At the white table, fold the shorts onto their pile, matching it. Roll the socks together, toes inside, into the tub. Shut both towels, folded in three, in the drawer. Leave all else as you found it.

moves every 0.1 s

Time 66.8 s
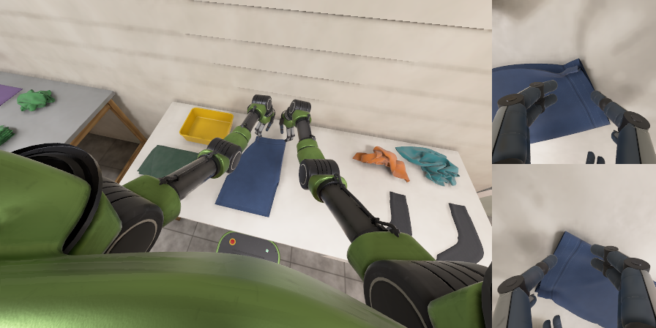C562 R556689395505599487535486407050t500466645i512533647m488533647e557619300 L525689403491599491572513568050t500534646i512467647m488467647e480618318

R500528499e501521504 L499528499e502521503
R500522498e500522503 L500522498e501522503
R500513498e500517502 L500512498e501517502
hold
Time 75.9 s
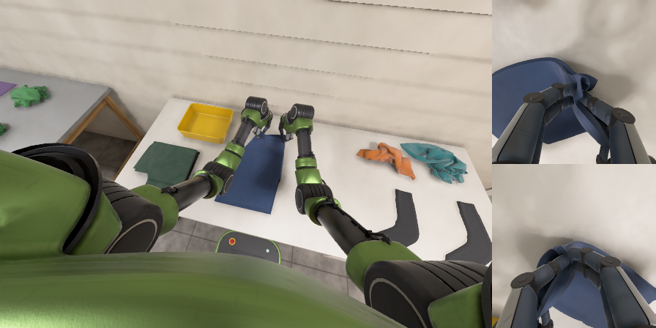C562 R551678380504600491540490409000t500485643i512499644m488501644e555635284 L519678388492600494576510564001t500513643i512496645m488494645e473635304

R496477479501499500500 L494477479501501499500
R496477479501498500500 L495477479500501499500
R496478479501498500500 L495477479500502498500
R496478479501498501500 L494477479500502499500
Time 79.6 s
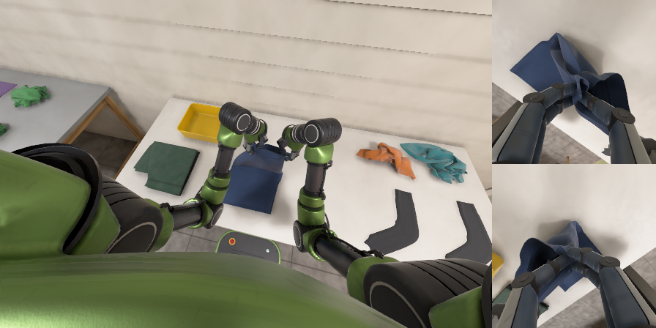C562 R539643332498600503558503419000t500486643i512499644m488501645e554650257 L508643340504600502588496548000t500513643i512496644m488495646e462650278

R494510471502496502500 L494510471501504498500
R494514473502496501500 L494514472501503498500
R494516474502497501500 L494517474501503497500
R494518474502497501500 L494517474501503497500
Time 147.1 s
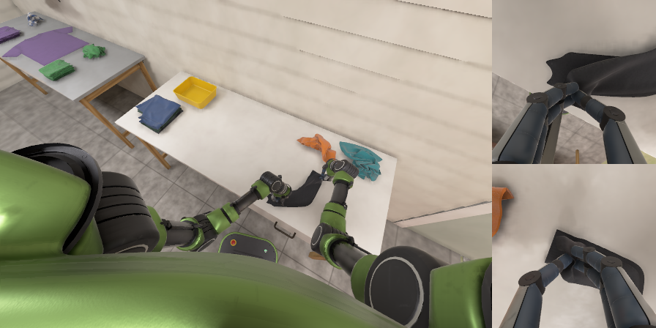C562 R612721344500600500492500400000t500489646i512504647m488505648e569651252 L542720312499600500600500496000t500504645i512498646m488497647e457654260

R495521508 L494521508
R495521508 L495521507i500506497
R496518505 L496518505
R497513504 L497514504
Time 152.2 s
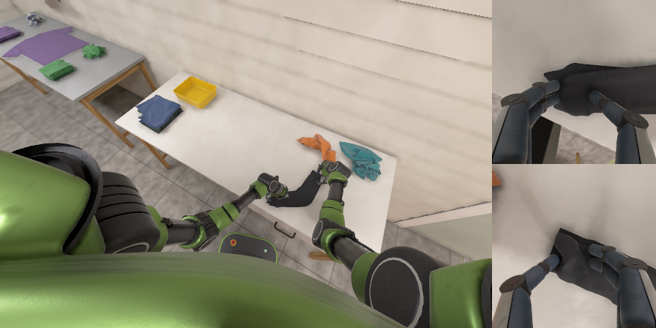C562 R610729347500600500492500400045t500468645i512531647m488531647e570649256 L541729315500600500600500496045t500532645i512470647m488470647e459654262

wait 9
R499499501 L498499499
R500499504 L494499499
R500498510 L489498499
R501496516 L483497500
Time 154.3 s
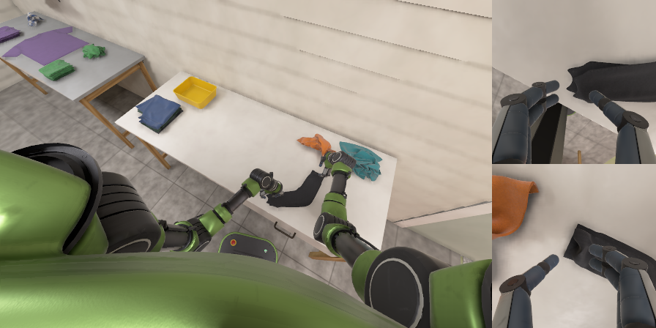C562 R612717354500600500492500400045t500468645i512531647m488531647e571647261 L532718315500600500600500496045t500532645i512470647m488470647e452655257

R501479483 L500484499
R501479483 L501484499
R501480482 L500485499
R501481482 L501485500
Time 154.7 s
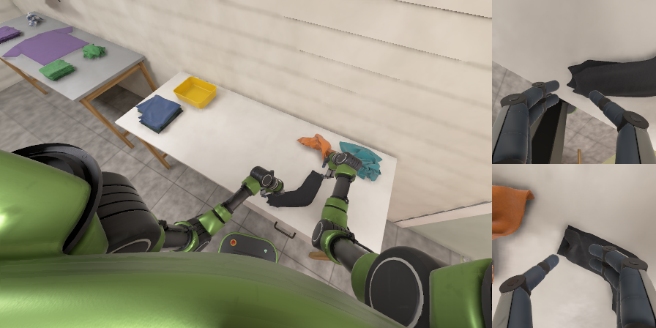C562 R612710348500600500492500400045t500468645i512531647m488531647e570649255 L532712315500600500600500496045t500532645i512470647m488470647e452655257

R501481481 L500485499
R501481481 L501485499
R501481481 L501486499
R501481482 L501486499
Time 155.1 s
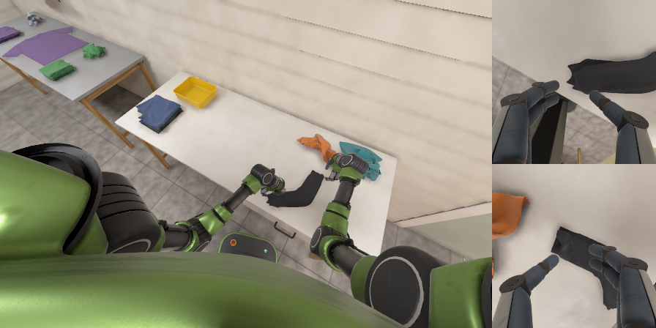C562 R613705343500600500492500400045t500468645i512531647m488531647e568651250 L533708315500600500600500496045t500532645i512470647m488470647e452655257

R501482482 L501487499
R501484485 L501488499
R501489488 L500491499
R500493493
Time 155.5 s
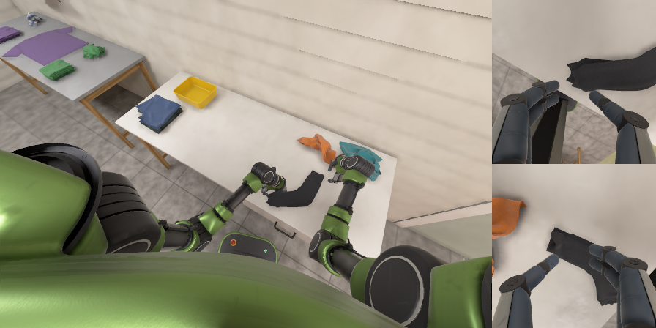C562 R613699338500600500492500400045t500468645i512531647m488531647e567652247 L533704315500600500600500496045t500532645i512470647m488470647e452655258

hold
hold
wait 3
L497500499 B500499500
L496500500 B501497500
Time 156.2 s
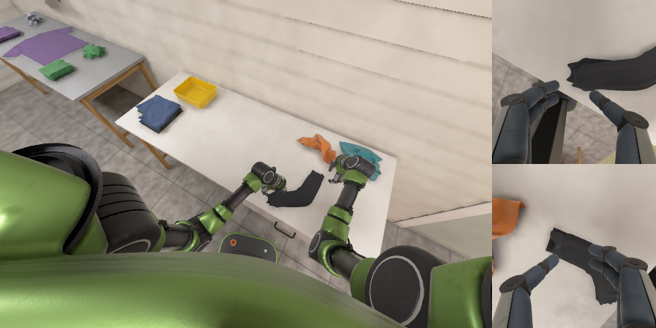C562 R613699337500600500492500400045t500468645i512531647m488531647e567652246 L533704315500600500600500496045t500532645i512470647m488470647e453655257

L494499500 B501496499
L494499500 B501495499
L492499499 B501494499
L490499499 B502493499
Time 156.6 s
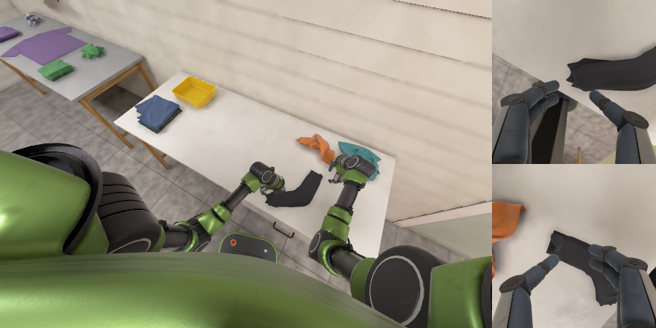C562 R613699337500600500492500400045t500468645i512531647m488531647e567652246 L531704316500600500600500496045t500532645i512470647m488470647e451655257

L489499500 B502492499
L488500500 B502491499
L486500500500499500500 B502490499
L485500499 B502490498
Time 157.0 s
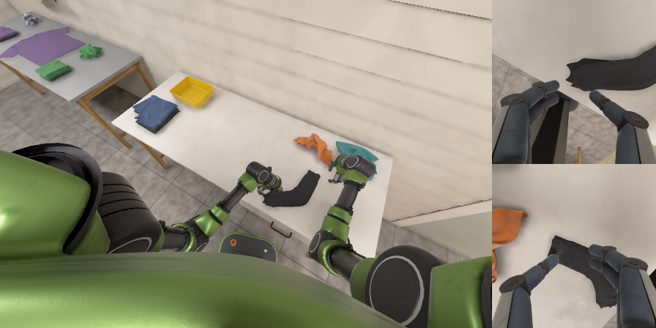C562 R614699337500600500492500400045t500468645i512531647m488531647e567652246 L528704316500600500600500496045t500532645i512470647m488470647e450655255

L484499500 B502489498
L483499500 B502488498
L482500500 B503487498
L481500500 B503486498
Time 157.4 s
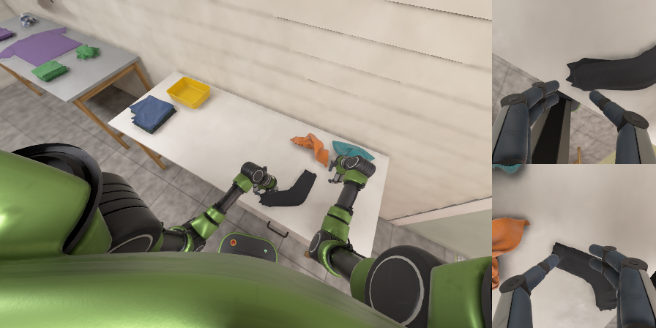C562 R614699337500600500492500400045t500468645i512531647m488531647e567652246 L523704316500600500600500496045t500532645i512470647m488470647e448655252

L480500500 B503486498
L479500500500499500500 B503485498
L478499500 B504485497
L478499500 B504484497
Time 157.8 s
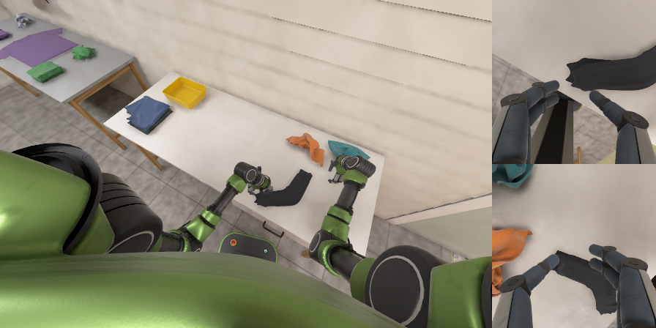C562 R614699337500600500492500400045t500468645i512531647m488531647e567652247 L515704316500600500600500497045t500532645i512470647m488470647e445655249

L477500500 B503484497
L476500500 B503483498
L476499500501499500500 B504483498
L475499499 B504482497
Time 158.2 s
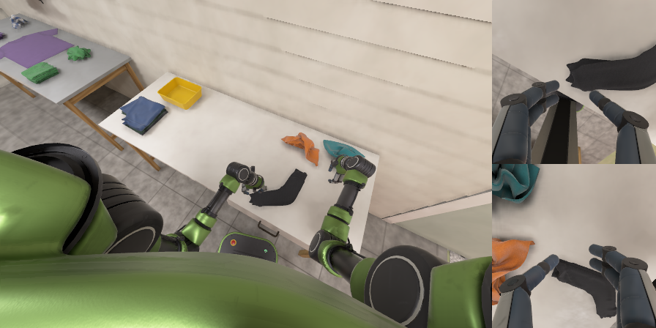C562 R614699337500600500492500400045t500468645i512531647m488531647e568652247 L509704317500600500600500497045t500532645i512470647m488470647e443654245

L475500500 B504482497
L475500500500499501500 B503482497
L475500500 B504482498
L475499500 B504482497
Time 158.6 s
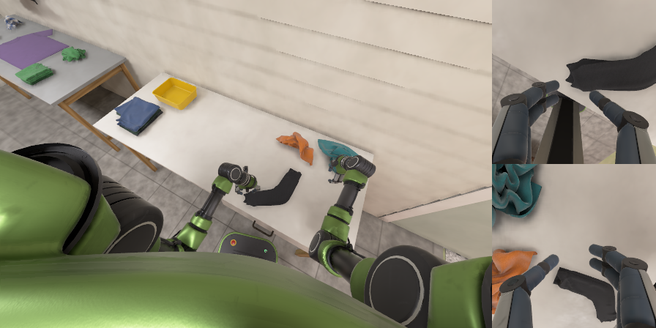C562 R613699337500600500492500400045t500468645i512531647m488531647e568652246 L500704317500600500600500499045t500532645i512470647m488470647e442654241

L475499499500499500500 B504482497
L475500499 B503482497
L475500499 B504482498
L475500499 B504483497
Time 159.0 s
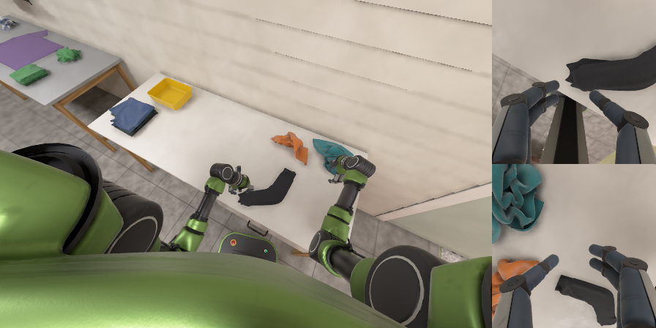C562 R613699337500600500492500400045t500468645i512531647m488531647e567652247 L491704317500600500600500500045t500532645i512470647m488470647e441653237

L476500500 B504483497
L476500500500499501500 B503483497
L477499500 B503484498
L478499499 B503484498
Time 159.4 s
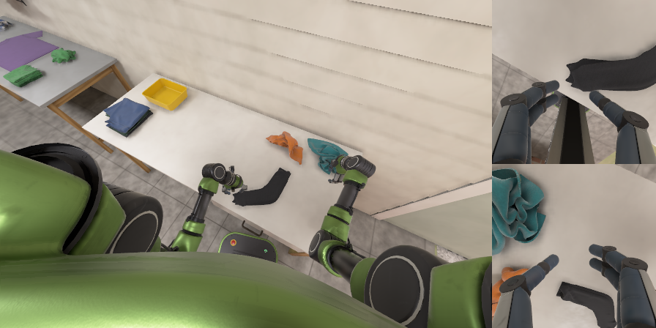C562 R613699337500600500492500400045t500468645i512531647m488531647e567652246 L483704317500600500600500500045t500532645i512470647m488470647e442653234

L478499499 B504485498
L478500499500499500500 B503485498
L479500499 B503486498
L480500499 B503486498
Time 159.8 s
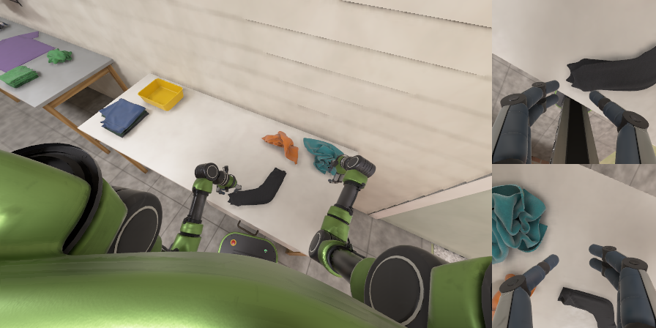C562 R613699337500600500492500400045t500468645i512531647m488531647e567652247 L476704317500600500600500501045t500532645i512470647m488470647e444652232

L482499499 B503487498
L483500499 B502488498
L484500499 B502489498
L484500499 B502490498
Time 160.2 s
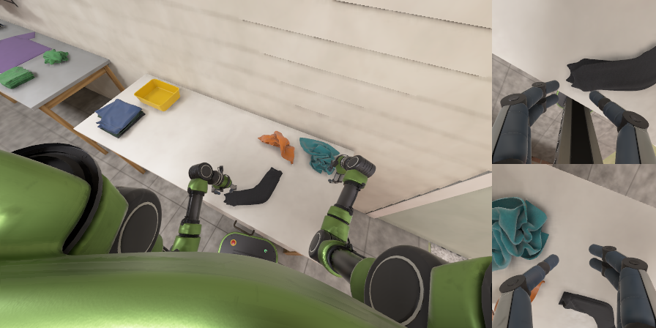C562 R613699337500600500492500400045t500468645i512531647m488531647e566652247 L470704317500600500600500501045t500532645i512470647m488470647e445652231

L486500499500499500500 B502490498
L487500499 B502491499
L489500499 B502492499
L490499499 B502494499
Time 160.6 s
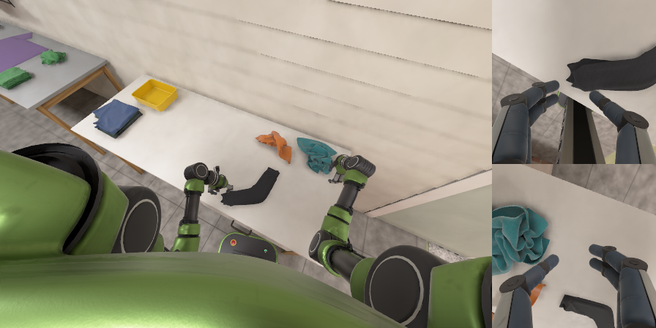C562 R613699337500600500492500400045t500468645i512531647m488531647e567652247 L467704317500600500600500502045t500532645i512470647m488470647e447652231

L491499499 B501494499
L492499499 B501495499
L493500499 B501496499
L495500499
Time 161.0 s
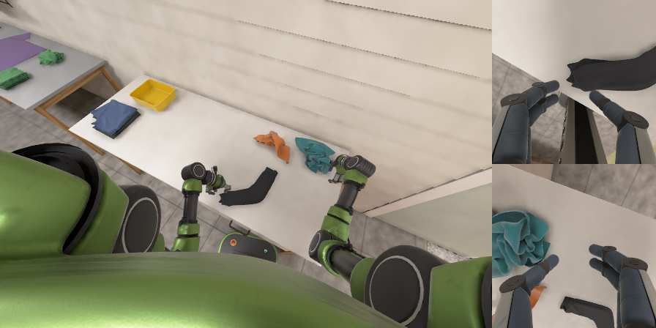C562 R613699337500600500492500400045t500468645i512531647m488531647e567652247 L464704317500600500600500502045t500532645i512470647m488470647e448652230

B500499500
hold
hold
hold
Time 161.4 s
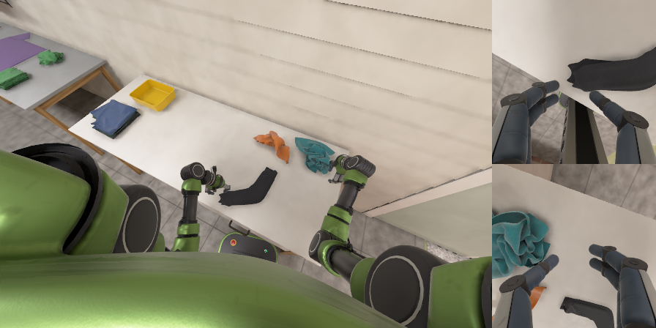C562 R614699337500600500492500400045t500468645i512531647m488531647e567652247 L463704317500600500600500502045t500532645i512470647m488470647e448652230

hold
hold
Re501504501 L500499499e500504501
R500498499e501508501 Le500509501
Re501513502 Le500514502
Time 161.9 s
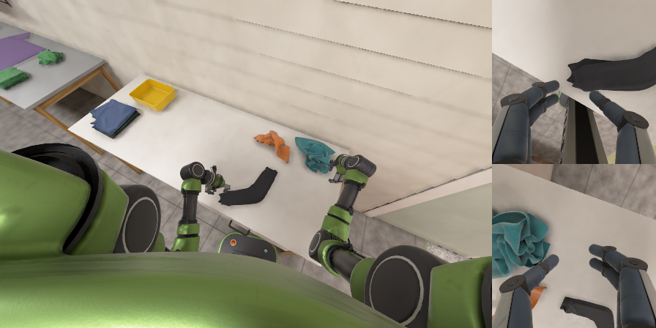C562 R614697337500600500492500400045t500468645i512531647m488531647e567652247 L463703317500600500600500502045t500532645i512470647m488470647e448652231

Re502516503 Le500517502
Re502519504 Le500521503
Re502522504 Le500524504
Re503524505 Le500527505
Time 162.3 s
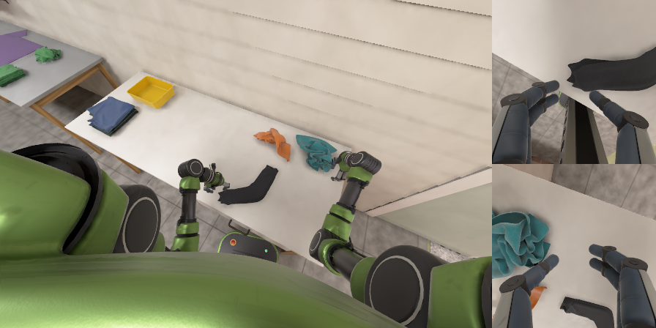C562 R614691337500600500492500400045t500468645i512531647m488531647e567651248 L463696317500600500600500502045t500532645i512470647m488470647e448651231

Re503525506 L499498500e500528506
Re504525506 Le500528507
R499499499e504524507 L499499500e500528508
Re504522507 Le500526508
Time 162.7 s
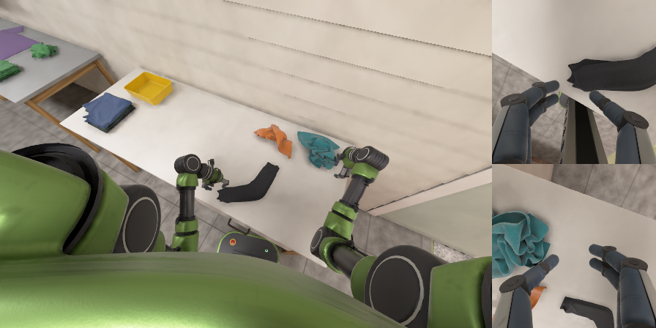C562 R614682337500600500492500400045t500468645i512531647m488531647e568650249 L463687317500600500600500502045t500532645i512470647m488470647e448652233

Re504520507 L500500499e500524508
Re504517506 Le500521507
R500500499e503514505 L500500499e500518506
Re502511504 L499501499e500513505
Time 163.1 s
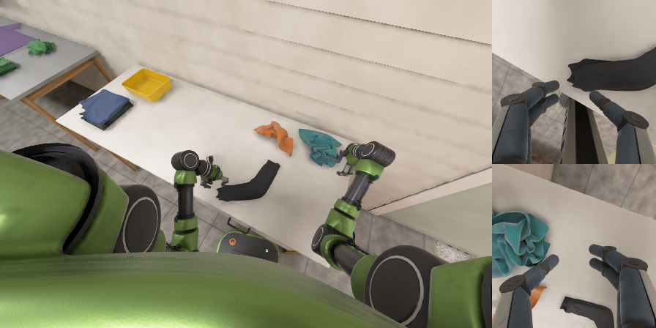C562 R614676337500600500492500400045t500468645i512531647m488531647e569651251 L463681317500600500600500502045t500532645i512470647m488470647e448653235

Le500508504
hold
L500500499
R499500499
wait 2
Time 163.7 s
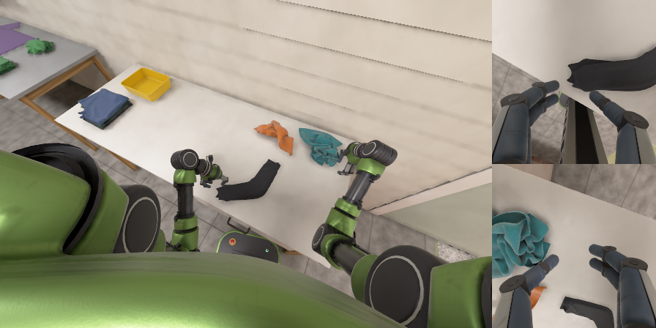C562 R614674337500600500492500400045t500468645i512531647m488531647e570651252 L463679317500600500600500502045t500532645i512470647m488470647e448653236

L501505498500500499500t500505500i500494500m500494500
L502510497500499498500
L504518496500498497500
L506523496500497496500m500498500
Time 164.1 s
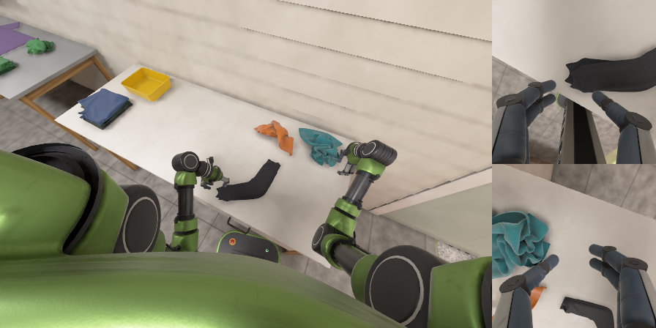C562 R613674337500600500492500400045t500468645i512531647m488531647e570651252 L464683317502600500600498503055t500536645i512465647m488464647e448653234

L506527496501497496500
L506529496501497495500
L505530497501498495500
L504530498500498496500
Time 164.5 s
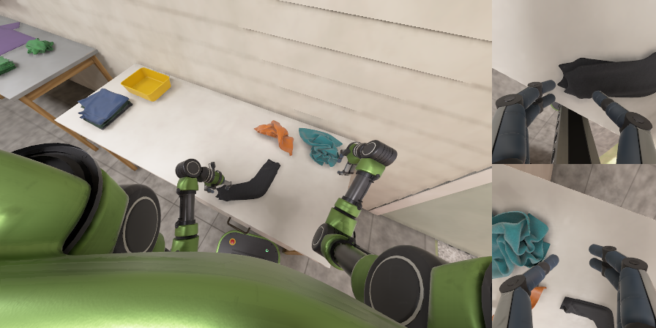C562 R613674337500600500492500400045t500468645i512531647m488531647e570651252 L466693316508600500599492507055t500537645i512464647m488464647e449652230

L503530498500499496500
L503529499
L502525499501500497500
L501519500
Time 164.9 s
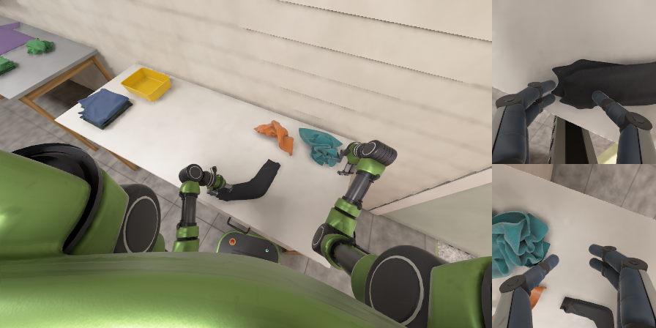C562 R614674337500600500492500400045t500468645i512531647m488531647e570651252 L468702316511599500599489507055t500537645i512464647m488464647e449652228

L500511500
hold
hold
L500500499
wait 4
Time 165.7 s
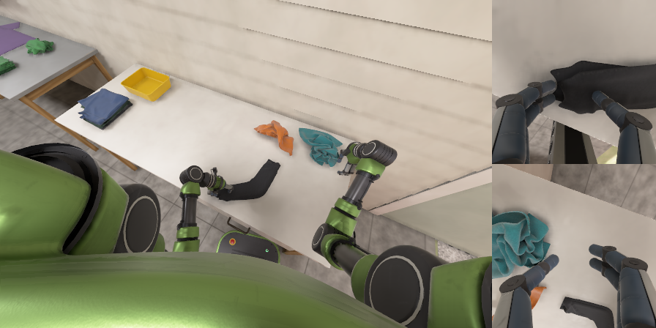C562 R614674337500600500492500400045t500468645i512531647m488531647e570651252 L468704316512599501599488507055t500537645i512464647m488464647e449651228

L499501499
L499502499
L500503499
hold
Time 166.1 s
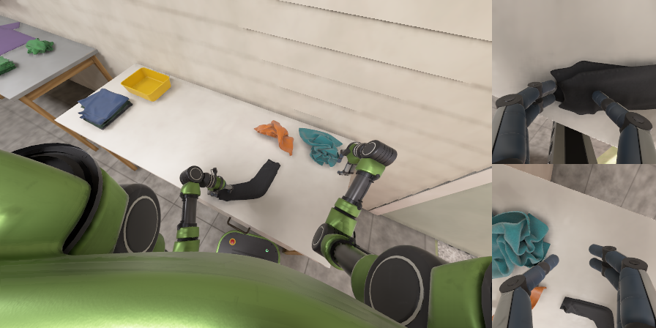C562 R614674337500600500492500400045t500468645i512531647m488531647e570651252 L468705316512599501599488507055t500537645i512464647m488464647e449651228

L500502499
L500502499
L500503499
L500503499
hold
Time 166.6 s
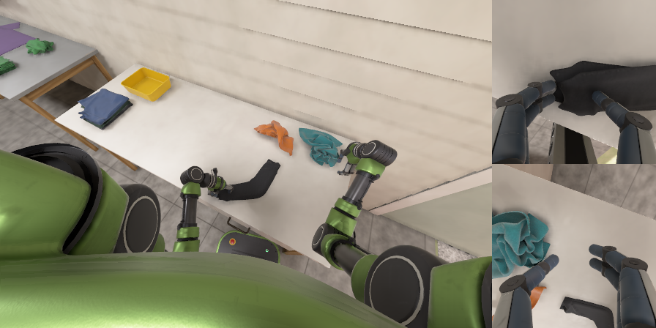C562 R614674338500600500492500400045t500468645i512531647m488531647e570651252 L468706316511599501599489507055t500537645i512464647m488464646e449651228

L500502499500500499500
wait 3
Lt500495500i500505500m500505501
L501502499
L502502500t500495500i500505500m500505500
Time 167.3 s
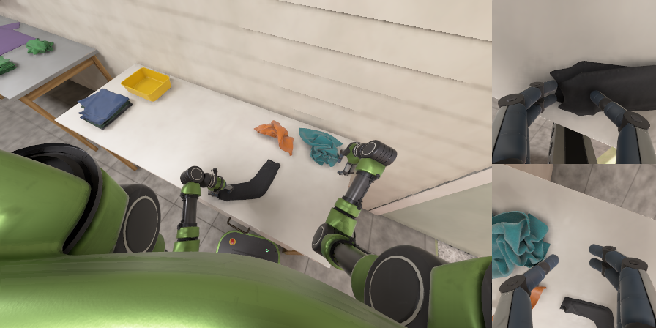C562 R614674338500600500492500400045t500468645i512531647m488531647e570651252 L468706316511599501599489507048t500533645i512468647m488467646e449651228

L503501500t500495500i500505500m500505500
Lt500495500i500505500m500505500
L502501499t500495500i500505500
L502501499t500495500i500505500m500504500
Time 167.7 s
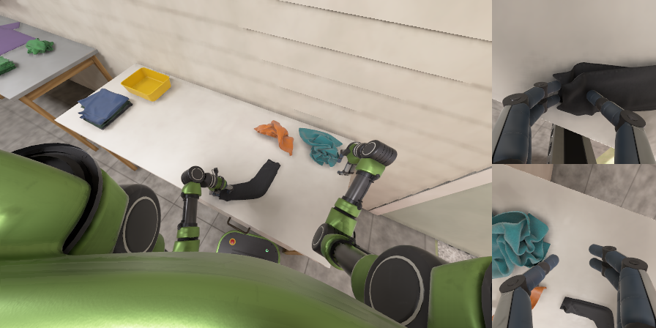C562 R614674337500600500492500400045t500468645i512531647m488531647e570651252 L469706316512599501599488507039t500528645i512472647m488472646e449652228

L503501499t500495500i500505500m500504501
L503501499t500495500i500505500m500504501
L503501499t500495500i500505500m500504501
L503502500t500495500i500505500m500505500
